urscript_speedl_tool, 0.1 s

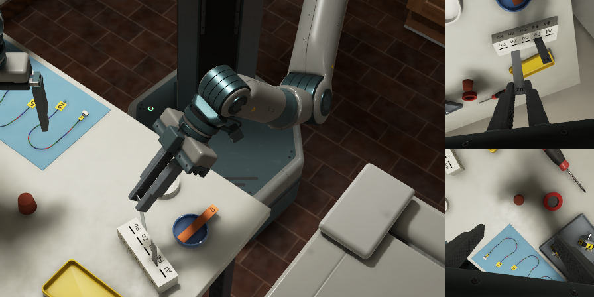R -345 1095 841, 0 100 0, -100 0 -4, 128. L -93 1154 719, -56 72 -41, 51 -10 -86, 18. Camera 1309, 4 81 59, 100 -5 0

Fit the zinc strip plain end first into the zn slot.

speedl(in_tool([0.000, 0.001, 0.000, 0.00, 0.00, 0.00]), a=5) # right
rq_move(0) # right
speedl(in_tool([-0.018, 0.026, 0.021, 0.01, -0.04, -0.15]), a=5) # left
rq_move(234) # left
